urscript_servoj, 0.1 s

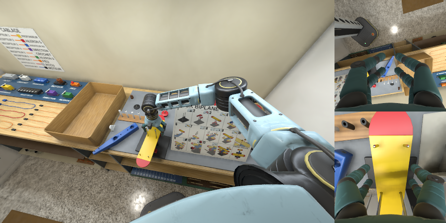R joints 78 25 -104 86 -101 71 10, 478 -83 110, 1 -1 -100, -59 -81 0, 84, tips 19 -50 131, 19 50 131, -19 51 131, -19 -50 131. L joints 133 84 -107 119 -74 110 82, 361 359 414, 0 0 -100, 71 70 0, 19, tips 19 18 131, 19 -18 131, -19 -18 131, -19 18 131. Torso joints 855. Base. Head -21 50. Camera 125 -25 700, 59 -23 -77, -35 -94 0
servoj([1.3691, 0.4360, -1.8085, 1.5049, -1.7585, 1.2457, 0.1793]) # right
rq_move(62) # right
set_thumb([0.019, -0.050, 0.131]) # right
set_index([0.019, 0.050, 0.131]) # right
set_middle([-0.019, 0.051, 0.131]) # right
set_ring([-0.019, -0.050, 0.131]) # right
servoj([2.3185, 1.4739, -1.8704, 2.0803, -1.2840, 1.9174, 1.4278]) # left
rq_move(211) # left
set_thumb([0.019, 0.018, 0.131]) # left
set_index([0.019, -0.018, 0.131]) # left
set_middle([-0.019, -0.018, 0.131]) # left
set_ring([-0.019, 0.018, 0.131]) # left
set_torso([0.855])
set_base([0.000, 0.000, 0.0000])
set_head([-0.3612, 0.8799])

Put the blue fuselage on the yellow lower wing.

servoj([1.3798, 0.4421, -1.8053, 1.5189, -1.7567, 1.2552, 0.1851]) # right
rq_move(63) # right
set_middle([-0.019, 0.050, 0.131]) # right
servoj([2.3078, 1.4646, -1.8777, 2.0823, -1.2882, 1.8987, 1.4301]) # left
rq_move(199) # left
set_thumb([0.019, 0.023, 0.131]) # left
set_index([0.019, -0.023, 0.131]) # left
set_middle([-0.019, -0.023, 0.131]) # left
set_ring([-0.019, 0.023, 0.131]) # left
set_base([0.000, 0.000, 0.0002])
